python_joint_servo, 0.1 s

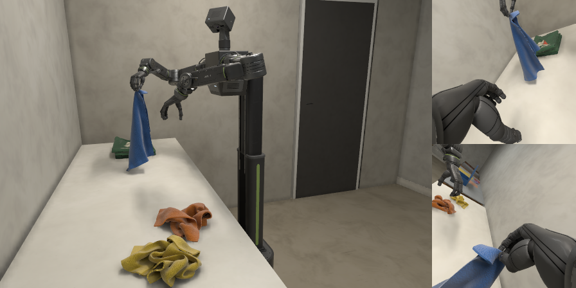R joints 65 55 -55 112 84 -56 -3, 524 -122 1270, 16 22 -96, 56 78 27, 0, tips 13 40 101, 17 53 106, 3 53 105, -11 46 103, -23 47 92. L joints 79 88 -93 133 78 -40 15, 395 244 1158, -5 -12 -99, -82 57 -3, 61, tips 12 -2 105, 18 -76 105, 3 -76 105, -11 -76 103, -23 -78 91. Torso joints 933. Base. Camera 617 1641 1372, -29 -93 -24, -95 30 -2
right.servo_j([1.139, 0.951, -0.958, 1.963, 1.467, -0.971, -0.044])
right.gripper.move(0.000)
right.move_thumb(0.013, 0.040, 0.101)
right.move_index(0.017, 0.053, 0.106)
right.move_middle(0.003, 0.053, 0.105)
right.move_ring(-0.011, 0.046, 0.103)
right.move_little(-0.023, 0.047, 0.092)
left.servo_j([1.375, 1.538, -1.619, 2.323, 1.362, -0.707, 0.255])
left.gripper.move(0.061)
left.move_thumb(0.012, -0.002, 0.105)
left.move_index(0.018, -0.076, 0.105)
left.move_middle(0.003, -0.076, 0.105)
left.move_ring(-0.011, -0.076, 0.103)
left.move_little(-0.023, -0.078, 0.091)
torso.move(0.933)
base.move(0.000, 0.000, 0.000)

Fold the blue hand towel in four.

right.servo_j([1.162, 0.957, -0.960, 2.034, 1.311, -0.984, 0.186])
right.move_thumb(0.018, 0.067, 0.082)
right.move_index(0.016, 0.028, 0.095)
right.move_middle(0.004, 0.041, 0.100)
left.servo_j([1.315, 1.519, -1.658, 2.296, 1.340, -0.573, 0.401])
left.gripper.move(0.060)
left.move_thumb(0.012, -0.003, 0.105)
left.move_middle(0.003, -0.075, 0.105)
